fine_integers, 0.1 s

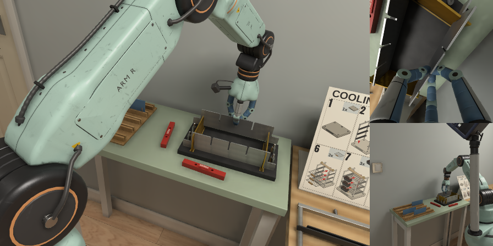R 540 -214 63, 0 1 -100, 100 -1 0, 0, tips 0 -9 145, 5 3 145, -4 3 146. Base. Camera -199 -252 528, 79 22 -57, 32 -94 8
54013,-21374,6344,-22334,-22039,-67,0,0,-933,14540,550,316,14474,-421,322,14554,0,0,0

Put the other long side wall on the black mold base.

54013,-21374,5344,-22333,-22041,-67,3455,0,1706,12756,-2526,-1473,11583,2600,-1516,11501,-2,-1,0
